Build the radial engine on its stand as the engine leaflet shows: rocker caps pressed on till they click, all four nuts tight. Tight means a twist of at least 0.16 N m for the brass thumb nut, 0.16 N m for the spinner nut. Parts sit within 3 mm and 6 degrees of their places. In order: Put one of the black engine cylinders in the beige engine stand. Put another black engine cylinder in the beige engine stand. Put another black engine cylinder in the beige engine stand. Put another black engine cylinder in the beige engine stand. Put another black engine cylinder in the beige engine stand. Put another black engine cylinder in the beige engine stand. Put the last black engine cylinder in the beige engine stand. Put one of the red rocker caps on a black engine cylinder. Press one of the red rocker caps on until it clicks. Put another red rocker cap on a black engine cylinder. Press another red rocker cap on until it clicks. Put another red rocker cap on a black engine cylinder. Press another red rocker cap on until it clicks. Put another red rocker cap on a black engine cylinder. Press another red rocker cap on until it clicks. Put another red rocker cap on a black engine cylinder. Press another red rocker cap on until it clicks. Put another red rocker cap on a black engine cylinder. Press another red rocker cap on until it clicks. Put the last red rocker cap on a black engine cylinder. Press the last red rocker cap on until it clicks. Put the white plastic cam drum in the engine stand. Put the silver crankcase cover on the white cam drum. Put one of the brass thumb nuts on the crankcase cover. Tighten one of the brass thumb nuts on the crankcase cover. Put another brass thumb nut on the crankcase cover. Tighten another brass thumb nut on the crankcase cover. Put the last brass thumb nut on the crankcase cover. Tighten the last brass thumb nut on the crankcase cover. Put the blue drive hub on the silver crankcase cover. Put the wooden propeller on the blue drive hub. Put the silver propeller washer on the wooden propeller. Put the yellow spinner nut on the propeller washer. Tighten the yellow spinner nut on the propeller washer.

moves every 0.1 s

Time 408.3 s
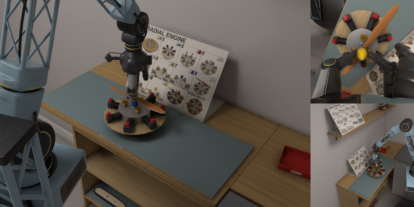C536 R482700538500600500518500598025t500474675i530596676m500522677r470603673e438549469

R500500500500545500500m500492497r500496502
R500500500500545499500r500497501
R500500500500545499500
R500499500500545500500t500507498m500490497r500498501
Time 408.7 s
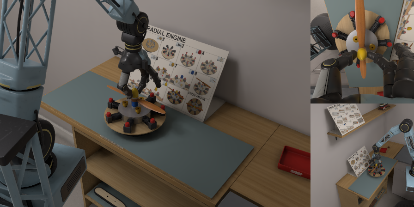C536 R482700538500600500575500566025t500474675i530595676m500522677r470599674e435549472

R500500500500545500500t500508498m500489496r500496502
R500500500500545500500
R500499500500544500500
R500499500500544500500t500507498
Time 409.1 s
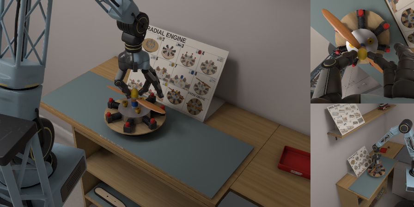C536 R482700538499600500600501506024t500475675i530595676m500522677r470596676e432549474

R500500500500545499500
R500500500500545499500m500490497r500499500
R500499500500545500500t500506498e494501503
R500499500500545500500m500491497r500499500
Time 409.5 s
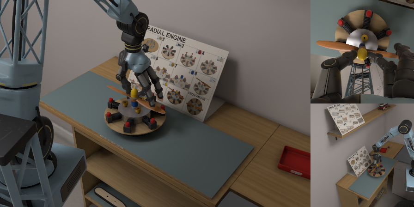C536 R482700538500600500582500443025t500475675i530595676m500523677r470595676e428550476

R500499500500545500500
R500499501500546499500
R500499500500538499500m500492497
R500499500500520500500
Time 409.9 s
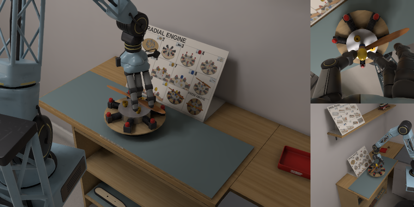C536 R482700538500600500532500405025t500475675i530595676m500523677r470594676e424550478

Rm500491497
Rm500490497
hold
Rt500504499m500494498
R500499500500499500500t500501500m500499500
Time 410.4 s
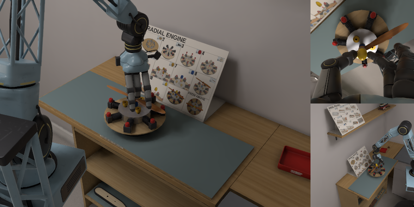C536 R482700538500600500528500404025t500475675i530595676m500523677r470594676e424550478

R500499500500490500500t500499500m500501500
R500500500500473500500
R500500500500460500500t500499500m500501500
R500500500500455500500t500498500
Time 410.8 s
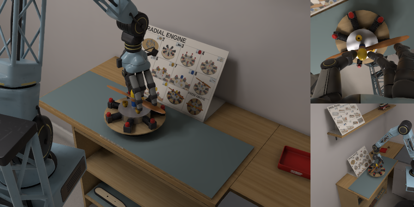C536 R482700538500600500558500419028t500473676i530595676m500525678r470594676e426550477

R500500500500454500500t500498500m500501500
R500500500500454500500
R500500500500454500500i500504498m500501500r500504498
R500500500500455500500t500499500i500514493m500502500r500515492
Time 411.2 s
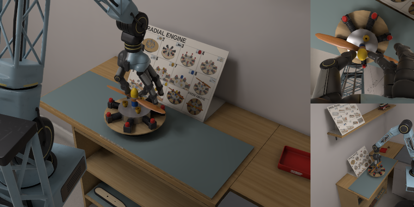C536 R482700538500600500597500474031t500471676i530595676m500526678r470595676e430549474

R500500500500455500500i500520489r500517491
R500500500500456501500t500499500i500519488r500516490
R500500499500456501500i500515489r500515489
R500500500500456500500i500510492r500513490
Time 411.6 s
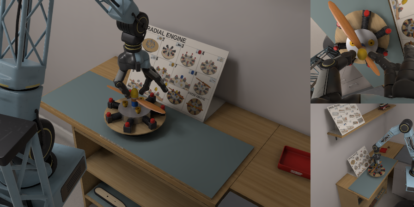C536 R482700538500600500592500539033t500471676i530617663m500527678r470615665e434549472

R500499500500455500500i500507495
R500499500500455500500r500505496
R501500499500456500500i500501499
R500500499500456500500i500501499
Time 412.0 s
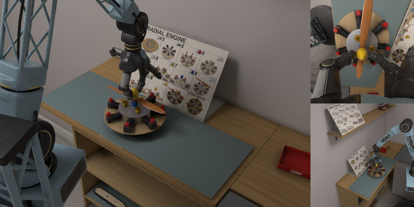C536 R482700538500600500549500587034t500470676i530623659m500527678r470624657e437549470

R500500500500456500500
R500500500500455500500
R500500500500455500500
R500500500499456500500
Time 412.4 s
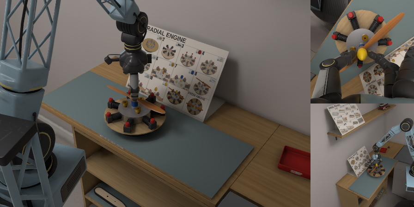C536 R482700538500600500484500599034t500470676i530623658m500527678r470624657e440549468

R500500500499456500500
R501500500500456500500
R501500500500456501500
R500500500500455501500
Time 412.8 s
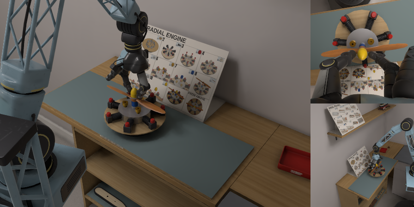C536 R482700538500600500427500569034t500470676i530623658m500527678r470624657e443549466

R500500500500455500500i500501499
R500500500500456500500t500504500m500496500
R500500500500456500500t500505500m500495500
R501500500500460500500
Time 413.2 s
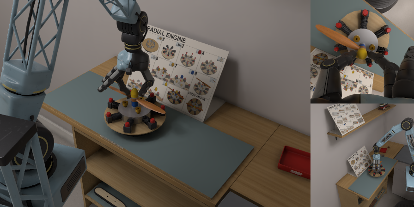C536 R482700538500600500400500509029t500473676i530623659m500525678r470624657e447550464

R500500500500476500500t500505500i500502498m500495500
R499500500500492500500t500503499m500494498
R500500500500499500500t500508497i500499501m500486495r500494505
Rt500514495i500495504m500478491r500493506
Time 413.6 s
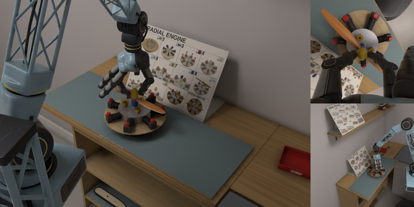C536 R482700538500600500401500487025t500474676i530622660m500523678r470623658e448550463

Rt500515495i500492507m500477491r500492506
Rt500515495i500491507m500477491r500492506
Ri500492506r500492506
Ri500493505r500492505
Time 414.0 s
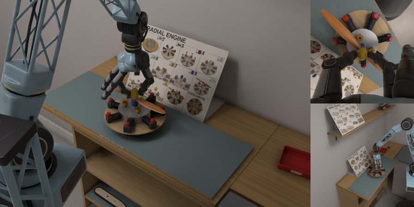C536 R482700538500600500401500488023t500476675i530612667m500522678r470613666e448550463

R500499500500512500500i500495503r500492505
R500499500500529500500i500496502m500477491r500492505
R500499500500541500500i500497502r500492505
R500499500500545500500i500495503r500492505
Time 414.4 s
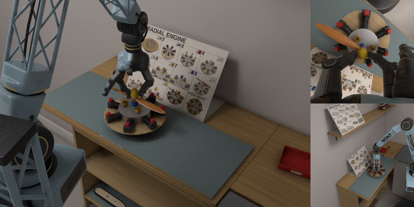C536 R482700538500600500403500523023t500476675i530607671m500522678r470603672e446550464

R500499500500545500500
R500499500501545500500
R500499500501544500500
R499499500500544500500
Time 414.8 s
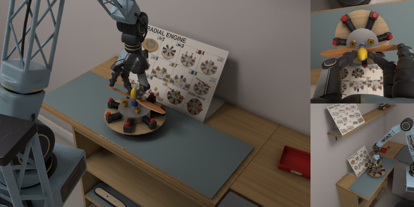C536 R482700538500600500438500578023t500476675i530602673m500522678r470598675e442549466

R500499500500545500500i500498501
R500499500500545500500
R500499500500544500500
R500499500500544500500
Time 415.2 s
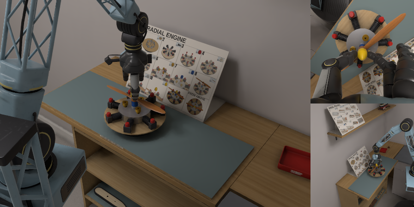C536 R482700538500600500499500600023t500476675i530601674m500522678r470598676e439549469

R500499500500545500500
R500499500501545500500
R500499501501544500500
R500498501500544500500
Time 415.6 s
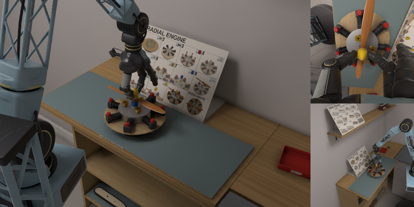C536 R482700538500600500560500580023t500476675i530601674m500522678r470598676e436549471

R500499501500543500500
R500499500500530499500
hold
R500499500500502500500
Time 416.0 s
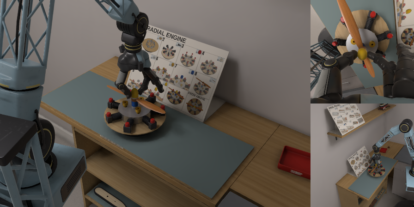C536 R482700538500600500588500547023t500476676i530601674m500522678r470598676e434549472

hold
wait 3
R500498500
hold
hold
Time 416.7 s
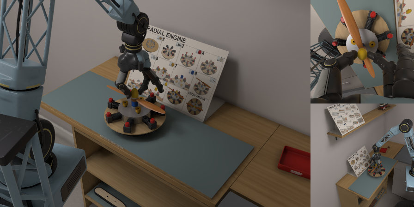C536 R482700538499600500588501547023t500476676i530601674m500522678r470598676e434549472

R500498500500519499500
R500498500500538499500
R500498501500546500500
R501498501500546500500
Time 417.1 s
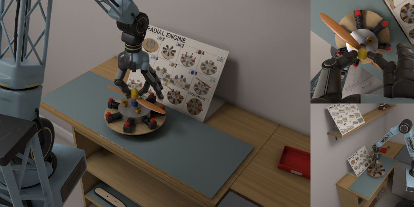C536 R482700538499600500600501497023t500476676i530601674m500522678r470598676e432549474

R501498500500535500500
R500498499500517499500
hold
hold
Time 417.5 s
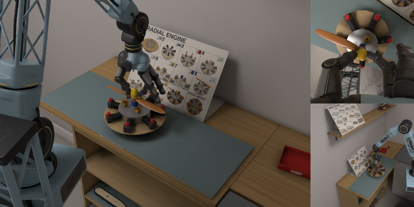C536 R482700538500600500597500475023t500476676i530601674m500522678r470598676e430550475

R500498499500503500500
R500498499500519500500
R500498499500537500500
R500498499500546500500
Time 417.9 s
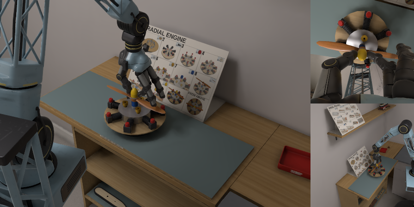C536 R482700538499600500582501443023t500476676i530601674m500522678r470598676e429550476

R499499498500547500500
R500499500500535499500
R501500501500517499500
hold
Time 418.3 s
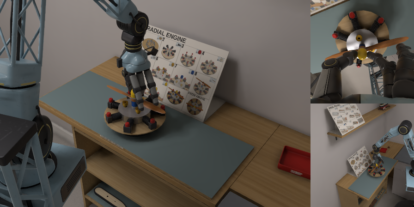C536 R482699538500600500553500415023t500476675i530601674m500522678r470598676e426550477

R500500500
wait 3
R500501500
hold
hold
Rt500510497i500499500m500483494
R500500500t500503499m500495498
Rt500499500i500501500m500501500
Ri500501500
Rt500499500
Rt500499500m500500499
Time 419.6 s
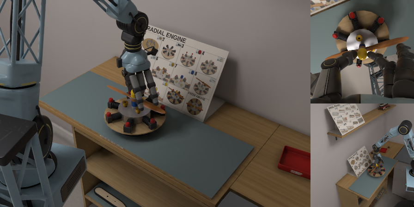C536 R482699538500600500553500415027t500474676i530601674m500524678r470598676e425550477

R500499500t500496500m500503500
R500496500t500492500i500509494m500508500r500510494
R500487499t500492500i500516489r500515491
R499476497500499500500t500496500i500518488m500504500r500516490
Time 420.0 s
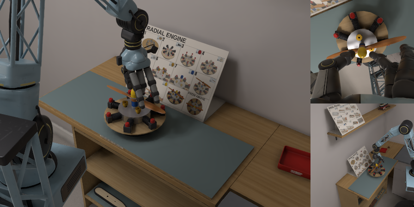C536 R482696538500600500553500415041t500467676i530611667m500531678r470609669e425549475

R497462491500493500500i500514489r500515490
R494451483500486501500i500509493r500512491
R491451471499478501500i500505495r500508493
R488458462499471500500i500503497r500505496
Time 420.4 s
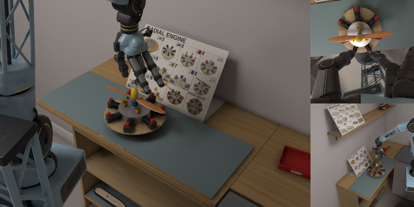C536 R479677529500600501572500431042t500467676i530623659m500531678r470622659e422543456

R486465459499467500500r500503497
R486468457499466500500
R488473462499470501500i500503497r500501499
R490480471499477501500i500503497r500504496
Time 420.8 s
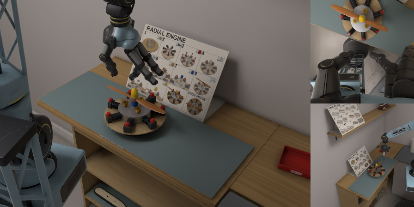C536 R474664513500600501595500469042t500467676i530618662m500531678r470622660e418541429

R494489483498486501500i500503497
Ri500503497
R500500499499499500500i500504497
Rr500503498
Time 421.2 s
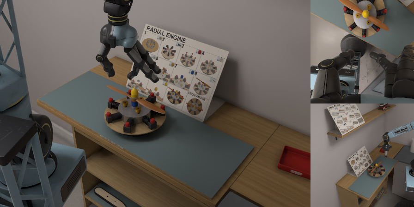C536 R473662510500600500597500478042t500467676i530617663m500531678r470622659e417541423

hold
Ri500505496
Ri500505496
hold
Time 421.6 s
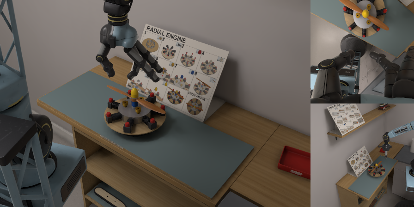C536 R473662510500600500597500477042t500467676i530623658m500531678r470624657e417541423

hold
Ri500502498
hold
hold
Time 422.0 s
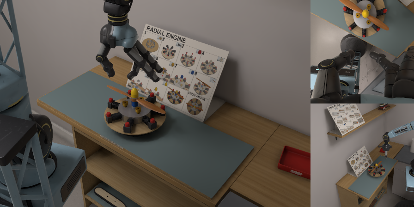C536 R473662510500600500597500477042t500467676i530623659m500531678r470625657e417541423

hold
Ri500503497
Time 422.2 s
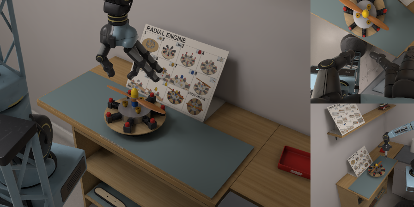C536 R473662510500600500597500477042t500467676i530623659m500531678r470625657e417541423

done
